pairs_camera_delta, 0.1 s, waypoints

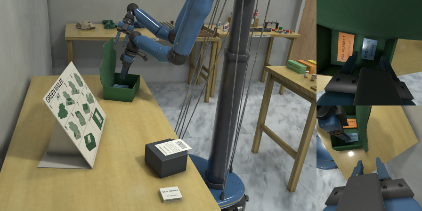R -233 -376 1876, -35 94 -6, -94 -35 -4, 40. L -197 -176 1769, -33 84 42, 12 -40 91, 67. Base. Camera 671, 6 -91 -41

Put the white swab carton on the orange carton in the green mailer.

R: position x=+0 y=+0 z=+0 rotation rx=+0.0 ry=+0.9 rz=+0.0 | L: position x=+34 y=-4 z=-156 rotation rx=+0.9 ry=-16.2 rz=-7.1 | base forward=+0 left=+0 turn_left=+0.0
